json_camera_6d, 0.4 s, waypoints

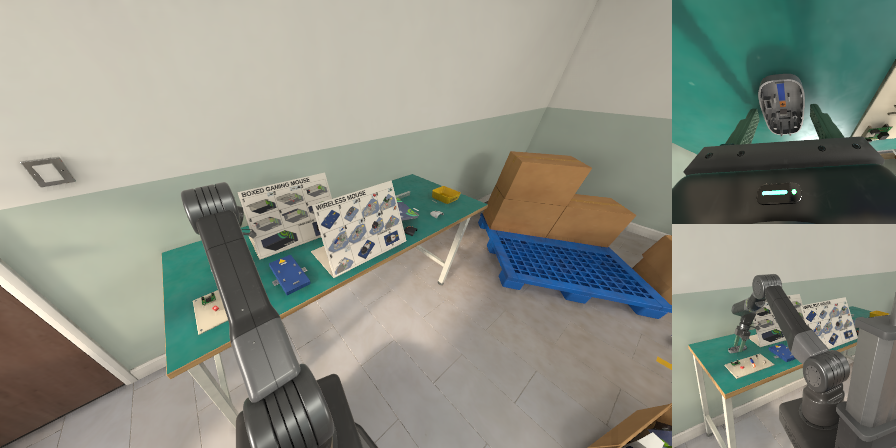R -466 161 947, -32 87 38, 49 49 -72, 74. Base. Head -20 34. Camera 687, 0 -82 -57
{"arm": {"position": [-0.466, 0.161, 0.947], "rotation": [0.815, 0.042, 0.578, 0.487, 0.492, -0.722], "gripper": 0.074}, "base": [0.000, 0.000, 0.000], "head": [-0.352, 0.601]}

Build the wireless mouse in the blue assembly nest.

{"arm": {"position": [-0.466, 0.161, 0.947], "rotation": [0.814, 0.044, 0.579, 0.487, 0.493, -0.721], "gripper": 0.047}, "base": [0.000, 0.000, 0.000], "head": [-0.352, 0.601]}
